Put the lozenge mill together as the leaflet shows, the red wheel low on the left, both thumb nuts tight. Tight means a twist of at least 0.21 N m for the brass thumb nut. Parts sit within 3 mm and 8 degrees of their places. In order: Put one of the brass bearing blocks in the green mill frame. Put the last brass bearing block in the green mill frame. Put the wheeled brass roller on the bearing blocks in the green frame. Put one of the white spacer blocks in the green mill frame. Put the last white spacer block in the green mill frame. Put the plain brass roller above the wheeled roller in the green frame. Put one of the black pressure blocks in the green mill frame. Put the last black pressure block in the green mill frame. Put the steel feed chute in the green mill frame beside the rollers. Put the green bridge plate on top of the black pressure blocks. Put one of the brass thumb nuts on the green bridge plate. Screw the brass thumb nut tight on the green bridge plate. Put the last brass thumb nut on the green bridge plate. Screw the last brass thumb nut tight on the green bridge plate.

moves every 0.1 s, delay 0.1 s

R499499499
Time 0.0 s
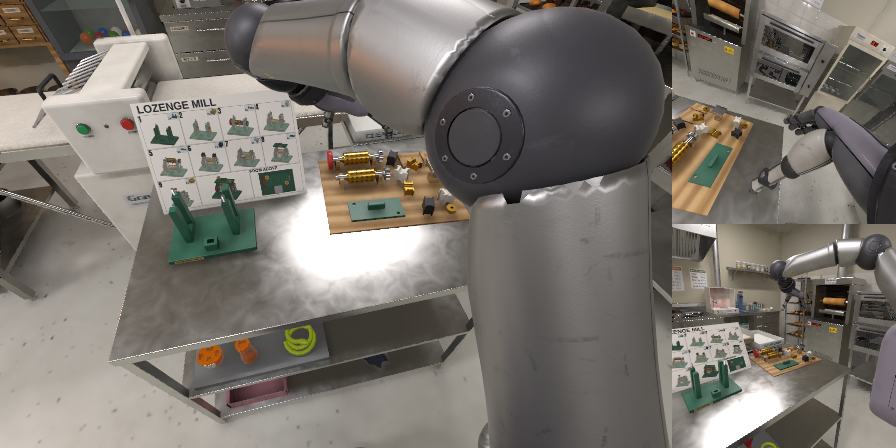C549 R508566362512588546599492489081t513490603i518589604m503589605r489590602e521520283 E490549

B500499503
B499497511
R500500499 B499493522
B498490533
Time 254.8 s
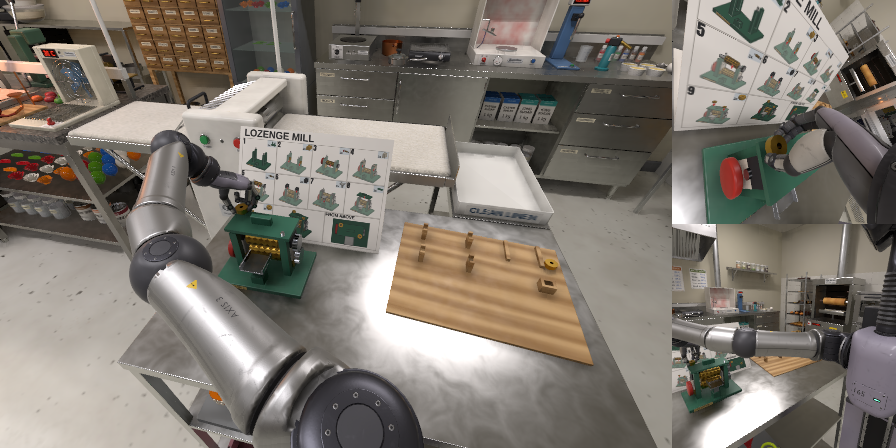C540 R444609395501600501591499540022t512521604i520556605m505556605r492536547e449572313 E422540

R502499499
hold
Rt501513497m500494498
Rt500511497i500496499m500495498
Rt500509498i500497499m500496499
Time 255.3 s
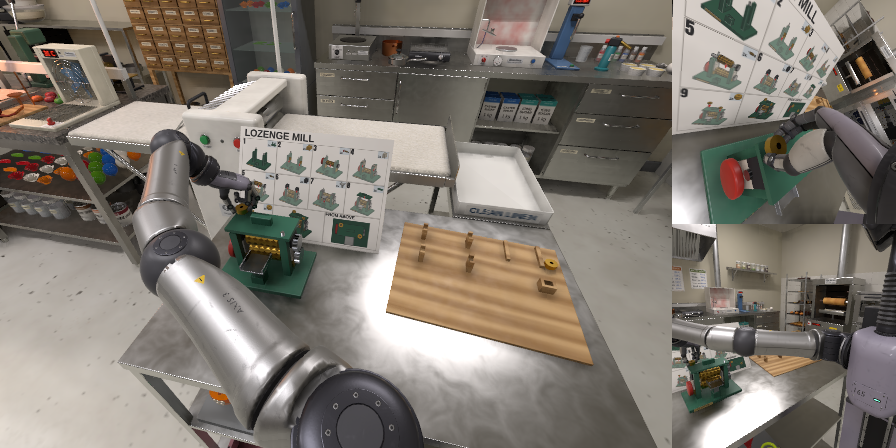C540 R444609395501600501593499537023t513520605i520556605m506556605r492536547e451572315 E422540

Rt500506499i500498500m500498500
Rt500502500i499500500m500499500
Rt500499500i499501500m500501500
Rt500498500i500502500m500502500
Rt500498500i500504500m500504500
Rt500497500i500505500m500505500
Rt500496500i500506500m500506500r500499504
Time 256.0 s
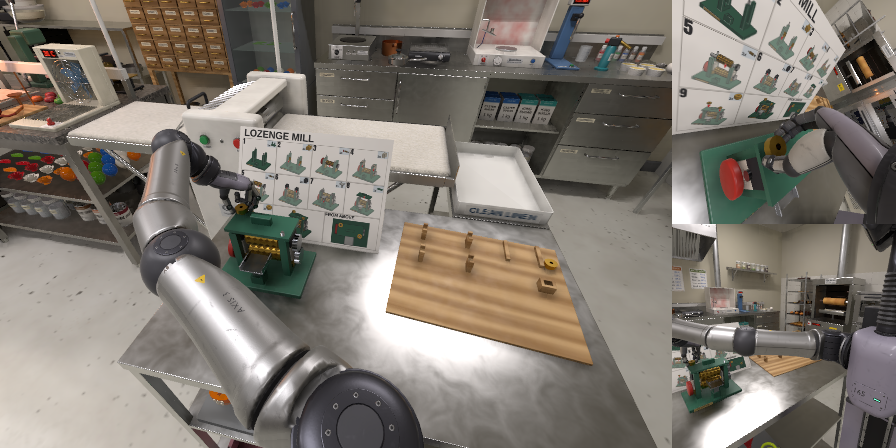C540 R444610395500600501593499537028t513517605i520558605m506558606r492536547e451572315 E422540

Rr500498505
Rt500499500r500498506
Rr500499505
R500499499500496500500
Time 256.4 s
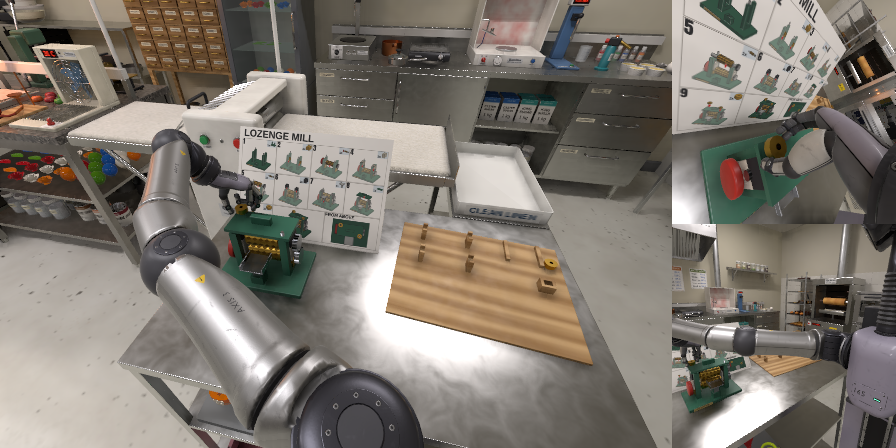C540 R444610395500600500593500537037t513514605i520564605m506564606r492534552e451572315 E422540

R500499499500482501500
R500499499500467501500
R501498498500454500500e472493457
R501498497501444500500
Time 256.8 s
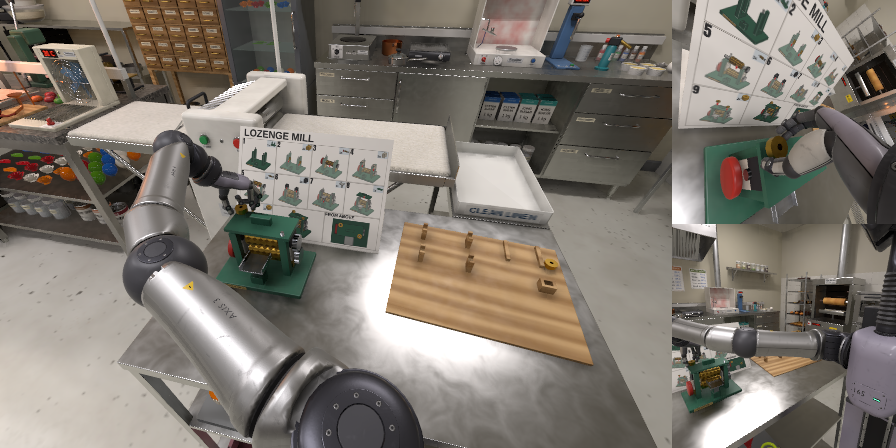C540 R443610396499600500586501552037t513514605i520564605m506564606r492534555e446571310 E422540

R502498498501438500500
R503498499502436500500
R503498499502436499500
R503499498502437499500
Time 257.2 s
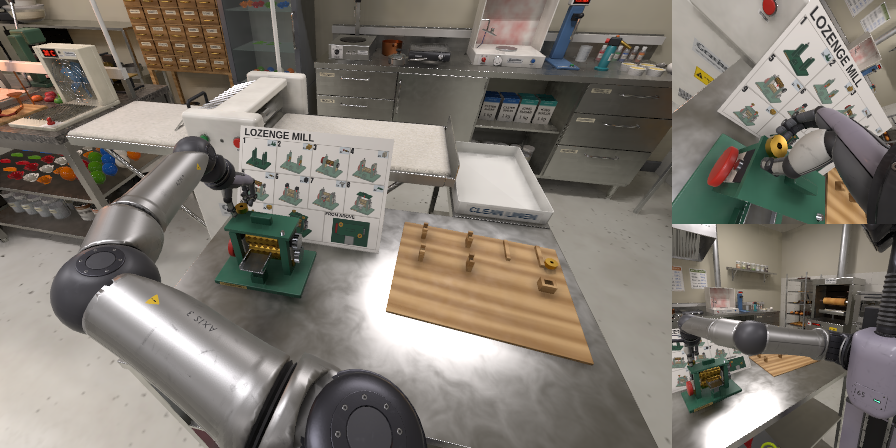C540 R443609396498600498534502594037t513514605i520564605m506564606r492534555e441561299 E422540

R501499498502437499500
R500498498502435500500
R499498499502432501500
R499498499501430501500
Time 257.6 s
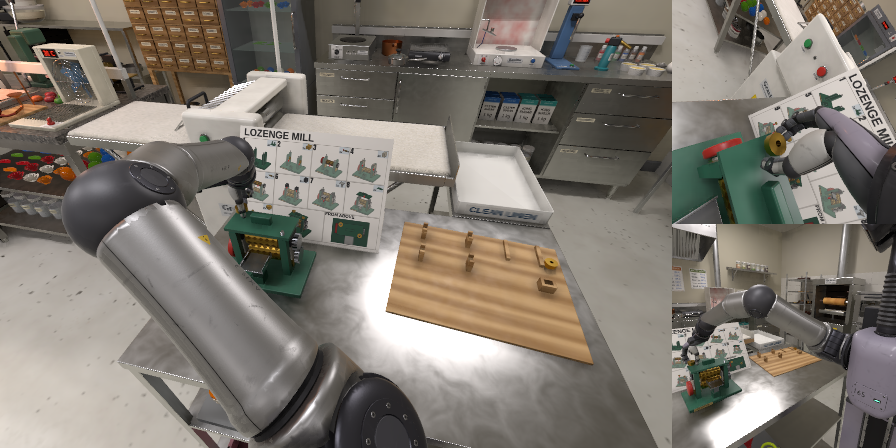C540 R444609395500600498463502593037t513514605i520564605m506564606r492534555e456540305 E422540

R500498499501430501500
R501498500501430501500e541529546
R502498500501432501500
R503499499501443500500
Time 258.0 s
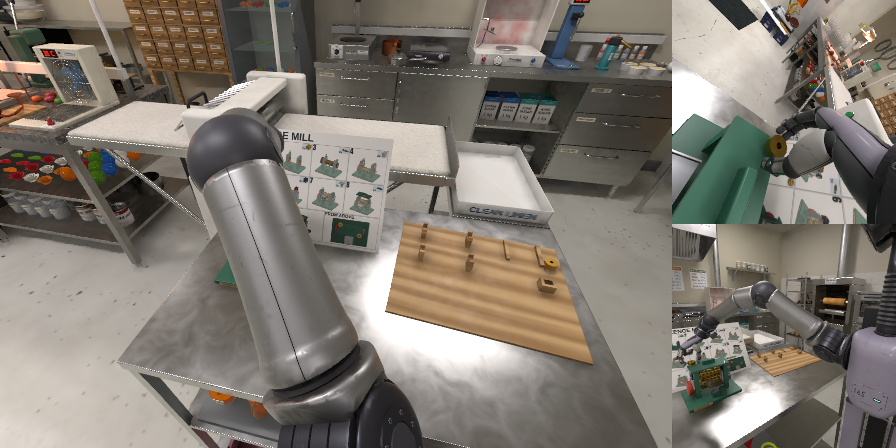C540 R443609395500600499408500538037t513514605i520564605m506564606r492534555e475539321 E422540

R504499499501459500500t500505500i500497500m500496500
R504499498501477500500t500506500i500495500m500494500
Rt500506500i500495500m500494500
Rt500505500i500495500m500495500
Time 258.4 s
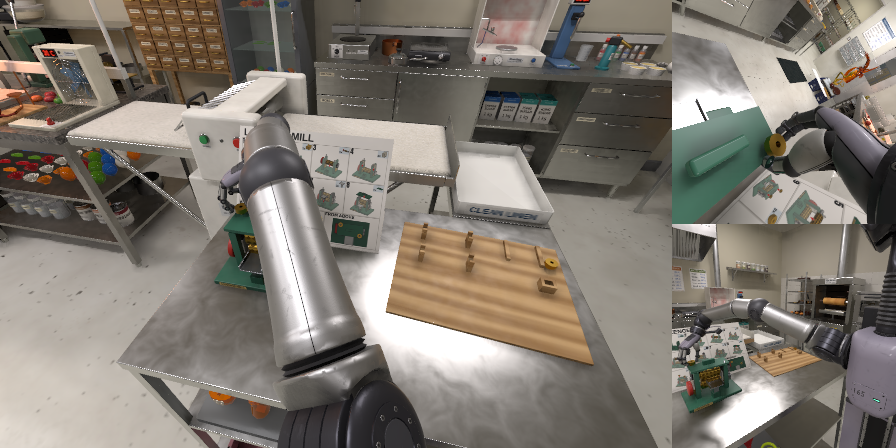C540 R444609395500600500401500485031t513518605i520562605m506561606r492534555e481553330 E422540

R501499499500502500500t500504499i500498500m500497499
R501500499499518500500t501513496i499494498m500493497r500500499
R500500499499536500500t501519494i499491498m499490496r500500497e490464478
R500499498500551499500t501518494i499490497m499490496
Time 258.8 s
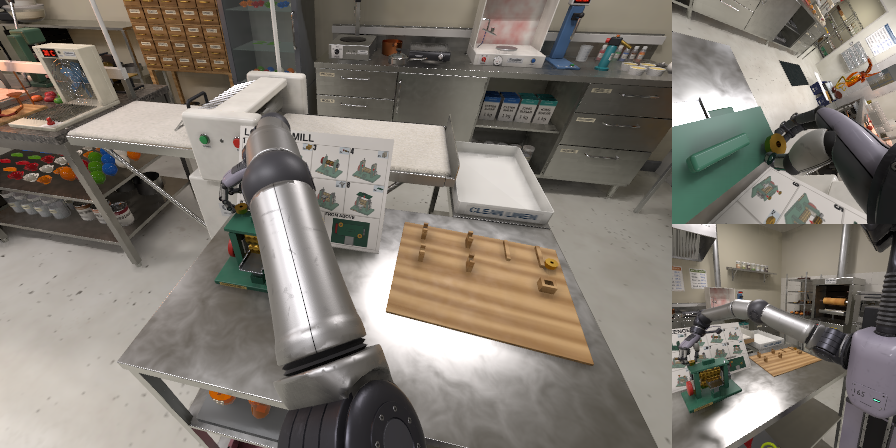C540 R444609395500600500401500487023t513523604i520559605m506558605r492534555e481552330 E422540

R501498498500561499500t503523492i499489497m499489496
R501499499500566499500t504522492m500490496r500500498e465467457
R501499499500569499500t504521492i499491497m500491496r500500498
R501499499500569499500t504519493i498492498m500492497r500500498
